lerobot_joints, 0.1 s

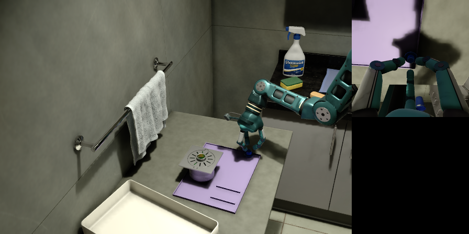R joints 16 11 81 40 -89 95, 454 -32 61, 0 0 -100, -34 -94 0, 28, tips 0 -23 152, 19 11 152, -19 11 153. Torso joints 813. Camera -1 1139 1051, 47 -69 -56, -85 -52 -7
{"j1.pos": 15.8, "j2.pos": 11.4, "j3.pos": 81.4, "j4.pos": 40.0, "j5.pos": -89.5, "j6.pos": 95.1, "grip.pos": 19, "thumb_x.pos": 0.0, "thumb_y.pos": -22.6, "thumb_z.pos": 152.1, "index_x.pos": 19.2, "index_y.pos": 11.1, "index_z.pos": 152.4, "middle_x.pos": -18.9, "middle_y.pos": 10.9, "middle_z.pos": 152.5, "t1.pos": 812.6}

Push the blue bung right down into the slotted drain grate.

{"j1.pos": 15.8, "j2.pos": 11.5, "j3.pos": 81.0, "j4.pos": 39.8, "j5.pos": -89.2, "j6.pos": 94.8, "grip.pos": 19, "thumb_x.pos": 0.0, "thumb_y.pos": -22.9, "thumb_z.pos": 152.2, "index_x.pos": 19.8, "index_y.pos": 11.1, "index_z.pos": 152.6, "middle_x.pos": -19.5, "middle_y.pos": 11.0, "middle_z.pos": 152.7, "t1.pos": 812.7}
